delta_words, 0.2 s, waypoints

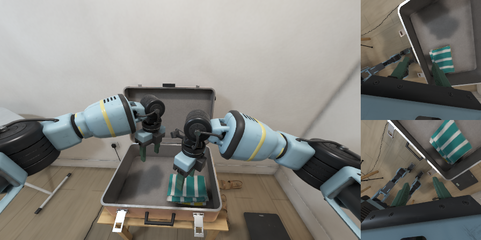R 19 396 223, -13 98 -17, 58 21 79, 60. L -125 399 331, -14 98 -17, 59 22 78, 60. Base. Head 0 34. Camera 799, 0 57 82, 100 0 0

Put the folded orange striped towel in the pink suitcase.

R left 28 up 8 near 18 cw 8 L left 9 up 3 near 2 tipnear 1 cw 8 tipleft 1 B500500500
